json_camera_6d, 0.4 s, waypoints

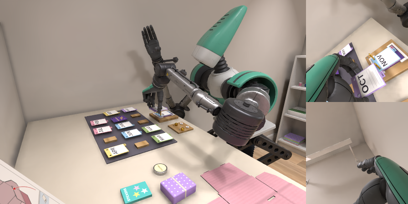R 0 -318 887, -15 -9 -98, -26 -96 13, 96, tips 15 -12 123, 21 106 124, 4 106 125, -13 107 122, -28 104 102. L 10 28 837, 0 95 32, 48 28 -83, 53, tips 15 -12 125, 24 -80 126, 6 -80 126, -10 -41 61, -21 -40 55. Base. Camera 362, -1 -95 -31
{"right": {"position": [0.000, -0.318, 0.887], "rotation": [0.953, -0.279, -0.123, -0.263, -0.956, 0.130], "gripper": 0.096, "thumb": [0.015, -0.012, 0.123], "index": [0.021, 0.106, 0.124], "middle": [0.004, 0.106, 0.125], "ring": [-0.013, 0.107, 0.122], "little": [-0.028, 0.104, 0.102]}, "left": {"position": [0.010, 0.028, 0.837], "rotation": [0.875, -0.157, 0.459, 0.485, 0.284, -0.827], "gripper": 0.053, "thumb": [0.015, -0.012, 0.125], "index": [0.024, -0.080, 0.126], "middle": [0.006, -0.080, 0.126], "ring": [-0.010, -0.041, 0.061], "little": [-0.021, -0.040, 0.055]}, "base": [0.000, 0.000, 0.000]}

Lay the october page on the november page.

{"right": {"position": [0.001, -0.318, 0.887], "rotation": [0.952, -0.279, -0.123, -0.263, -0.956, 0.130], "gripper": 0.096, "thumb": [0.015, -0.012, 0.123], "index": [0.021, 0.106, 0.124], "middle": [0.004, 0.106, 0.125], "ring": [-0.013, 0.107, 0.122], "little": [-0.028, 0.104, 0.102]}, "left": {"position": [0.036, 0.011, 0.909], "rotation": [0.875, -0.159, 0.457, 0.484, 0.287, -0.826], "gripper": 0.038, "thumb": [0.015, -0.016, 0.125], "index": [0.024, -0.078, 0.125], "middle": [0.006, -0.078, 0.125], "ring": [-0.010, -0.041, 0.061], "little": [-0.021, -0.040, 0.055]}, "base": [0.000, 0.000, 0.000]}
